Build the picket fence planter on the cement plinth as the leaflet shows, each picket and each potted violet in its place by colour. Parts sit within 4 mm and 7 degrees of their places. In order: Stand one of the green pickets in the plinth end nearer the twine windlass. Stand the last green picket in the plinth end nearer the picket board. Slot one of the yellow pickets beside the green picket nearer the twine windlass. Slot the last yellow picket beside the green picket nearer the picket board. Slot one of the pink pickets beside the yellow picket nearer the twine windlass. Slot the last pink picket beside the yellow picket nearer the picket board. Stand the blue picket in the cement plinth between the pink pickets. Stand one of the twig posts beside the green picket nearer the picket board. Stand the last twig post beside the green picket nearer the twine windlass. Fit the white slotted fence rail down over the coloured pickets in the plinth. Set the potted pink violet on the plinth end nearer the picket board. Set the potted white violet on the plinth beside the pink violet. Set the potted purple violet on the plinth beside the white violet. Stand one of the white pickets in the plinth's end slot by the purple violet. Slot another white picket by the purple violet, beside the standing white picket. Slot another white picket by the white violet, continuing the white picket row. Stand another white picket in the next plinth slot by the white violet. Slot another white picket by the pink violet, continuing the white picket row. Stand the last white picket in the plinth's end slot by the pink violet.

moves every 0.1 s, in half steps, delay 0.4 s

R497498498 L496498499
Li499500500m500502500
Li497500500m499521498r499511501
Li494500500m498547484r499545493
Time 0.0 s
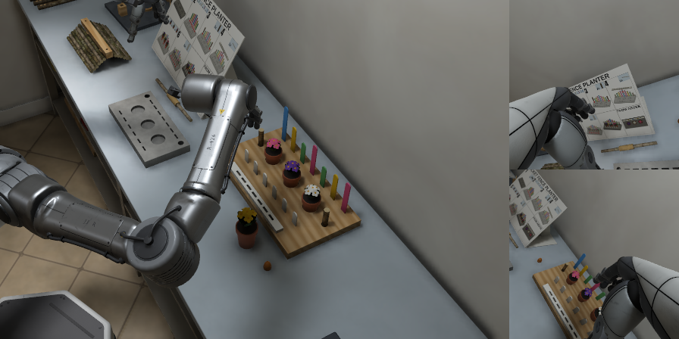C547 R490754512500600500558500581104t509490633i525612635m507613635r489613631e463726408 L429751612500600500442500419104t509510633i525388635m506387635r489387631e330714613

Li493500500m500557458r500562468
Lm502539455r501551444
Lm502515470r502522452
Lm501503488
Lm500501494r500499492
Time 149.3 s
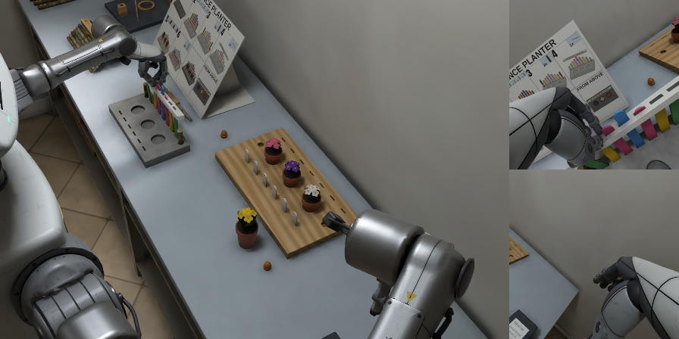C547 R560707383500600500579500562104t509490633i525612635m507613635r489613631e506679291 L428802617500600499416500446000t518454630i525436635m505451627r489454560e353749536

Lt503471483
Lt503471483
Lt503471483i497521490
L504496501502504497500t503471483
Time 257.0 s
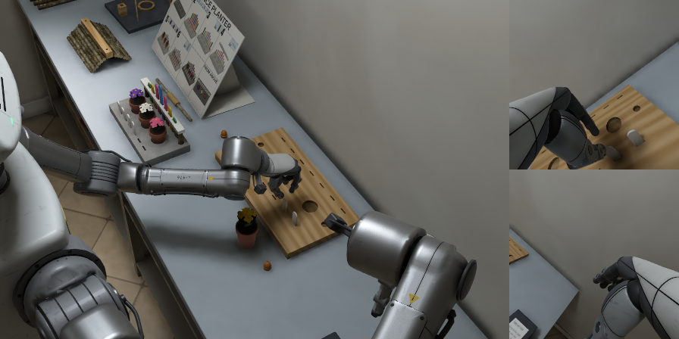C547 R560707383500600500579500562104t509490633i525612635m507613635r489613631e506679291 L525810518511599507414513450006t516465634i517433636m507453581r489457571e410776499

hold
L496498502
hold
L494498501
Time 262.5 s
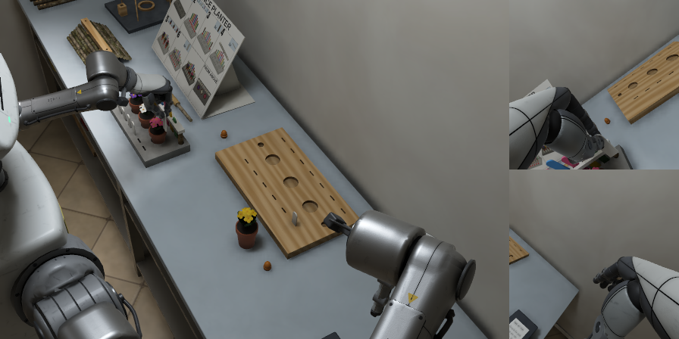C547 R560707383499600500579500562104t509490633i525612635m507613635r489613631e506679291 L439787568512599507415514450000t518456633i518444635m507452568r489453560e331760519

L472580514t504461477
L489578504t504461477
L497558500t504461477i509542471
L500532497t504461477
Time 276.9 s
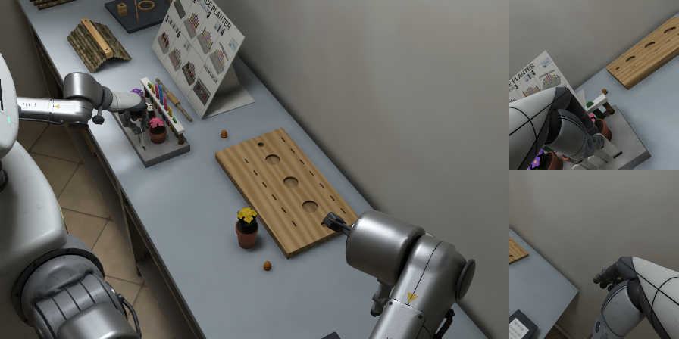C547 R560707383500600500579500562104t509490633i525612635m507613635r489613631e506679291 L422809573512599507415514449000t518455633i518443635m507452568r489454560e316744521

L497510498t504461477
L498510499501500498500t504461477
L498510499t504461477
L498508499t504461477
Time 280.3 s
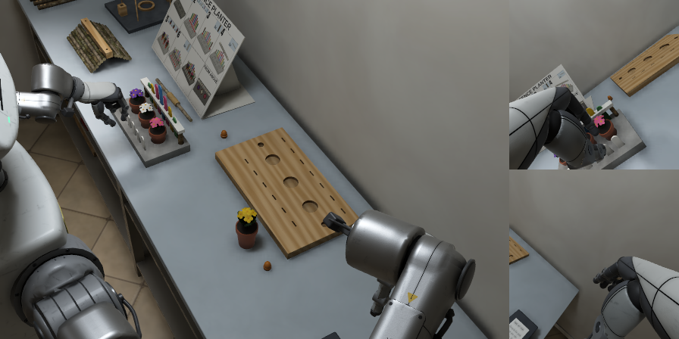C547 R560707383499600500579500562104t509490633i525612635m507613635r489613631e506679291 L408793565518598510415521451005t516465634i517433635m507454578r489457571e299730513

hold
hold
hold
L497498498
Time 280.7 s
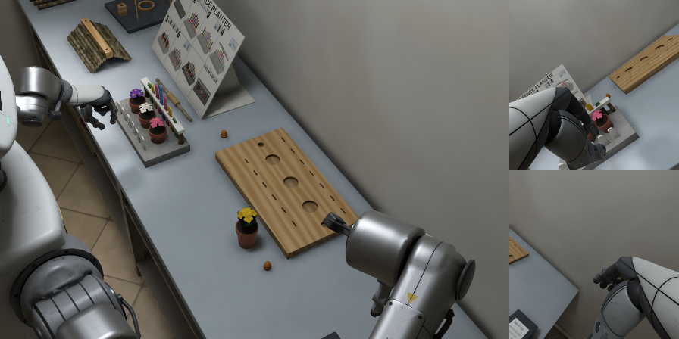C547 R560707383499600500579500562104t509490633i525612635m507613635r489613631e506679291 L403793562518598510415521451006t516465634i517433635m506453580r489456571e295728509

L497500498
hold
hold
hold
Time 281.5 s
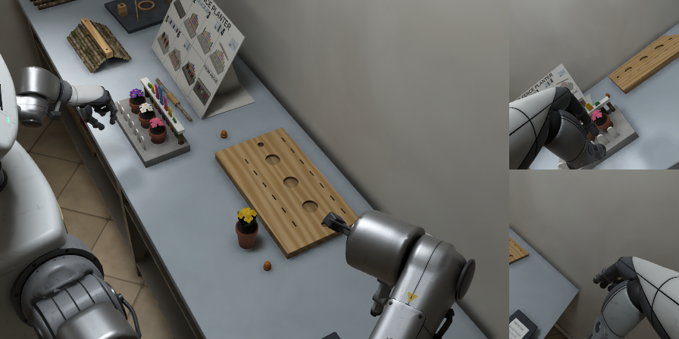C547 R560707383500600500579500562104t509490633i525612635m507613635r489613631e506679291 L403793562518598510415520451006t516465634i517433635m506453580r489456571e295728509

hold
hold
hold
hold
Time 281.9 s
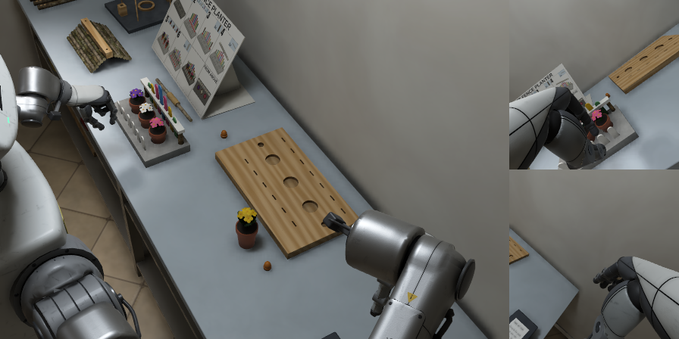C547 R560707383500600500579500562104t509490633i525612635m507613635r489613631e506679291 L403793562518598510415520451006t516465634i517433635m506453580r489456571e295728509

done
